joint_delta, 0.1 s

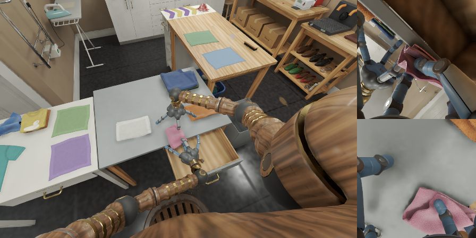R joints 43 52 -97 77 54 -77 -132, 684 -221 827, -1 0 -100, -99 14 1, 110, tips 0 -65 179, 146 0 157, 0 65 179, -146 0 157. L joints -15 15 -76 66 -59 -80 107, 505 -207 821, 95 0 -30, -30 0 -95, 2, tips 0 8 179, 116 0 177, -1 -14 181, -122 0 175. Torso joints 534. Base. Head -20 56. Camera 102 -27 1766, 52 -19 -83, -34 -94 0

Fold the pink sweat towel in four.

R504498496504490507505485t500500500i500500501m499495500r500500500 L500501500499500501500498t500467474i500500500m501551457r494500496 B500500500 E501500
